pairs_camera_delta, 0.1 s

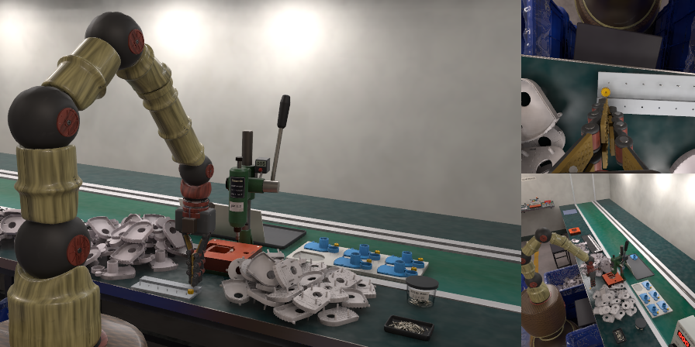R -167 262 1505, -4 98 18, -95 -9 29, 0. Base. Camera 596, 3 -98 -20

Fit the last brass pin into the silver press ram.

position x=+0 y=+0 z=+0 rotation rx=+0.1 ry=+0.0 rz=+0.0 | base forward=+0 left=+0 turn_left=+0.0
